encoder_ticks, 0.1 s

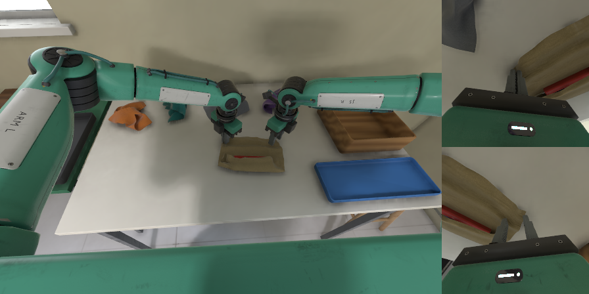R joints 94 46 -111 106 -92 71 20, 560 -231 34, 0 0 -100, 64 -77 0, 34. L joints 92 7 -112 84 95 -69 25, 582 -45 14, 0 0 -100, -76 -64 0, 2. Torso joints 568. Head -3 53. Camera 130 -5 571, 60 -3 -80, -5 -100 0
3120,2569,781,3252,998,2859,2278,34,3100,2132,772,3001,3128,1266,2333,2,568,2016,2650

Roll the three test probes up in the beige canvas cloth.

3106,2558,779,3240,989,2850,2280,34,3099,2132,772,3000,3128,1266,2333,4,568,2016,2650
